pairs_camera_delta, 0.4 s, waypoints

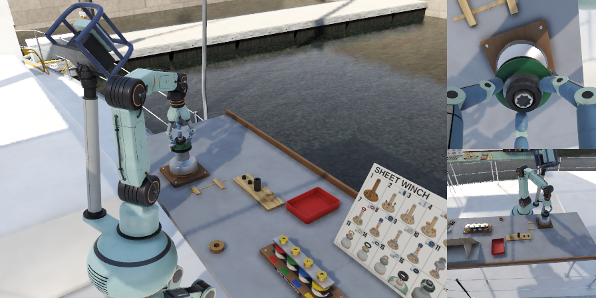R -181 -47 1670, 3 87 48, -95 -12 28, 54, tips 0 -35 146, 30 17 147, -30 17 146. Base. Camera 941, -5 -87 -49

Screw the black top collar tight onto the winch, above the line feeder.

position x=-2 y=-1 z=+2 rotation rx=-1.6 ry=-44.5 rz=-24.6 grip=+1 thumb thumb_x=+0 thumb_y=+0 thumb_z=+0 index index_x=+0 index_y=+0 index_z=+0 middle middle_x=+0 middle_y=-1 middle_z=+0 | base forward=+0 left=+0 turn_left=+0.0
